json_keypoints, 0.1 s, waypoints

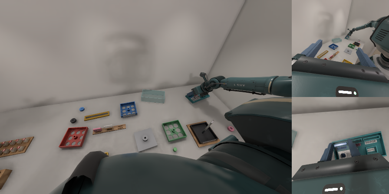R 447 -563 37, 54 0 -84, -2 -100 0, 46. L 318 331 331, 32 -95 -7, -95 -32 -7, 110. Base. Head -25 45. Camera 103 -34 534, 64 -30 -71, -42 -91 0
{"right": {"points": [382.5, -562.7, 137.8, 447.8, -530.1, 37.0, 446.8, -596.4, 36.6]}, "left": {"points": [279.3, 444.1, 339.5, 256.1, 310.2, 326.9, 379.2, 351.2, 335.4]}, "base": [0.0, 0.0, 0.000], "head": [-0.437, 0.784]}

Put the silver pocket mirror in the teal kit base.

{"right": {"points": [382.0, -562.3, 141.5, 447.8, -530.1, 40.8, 446.8, -596.4, 40.8]}, "left": {"points": [279.2, 444.2, 338.8, 256.0, 310.3, 326.2, 379.1, 351.3, 334.7]}, "base": [0.3, 0.4, 0.001], "head": [-0.428, 0.784]}
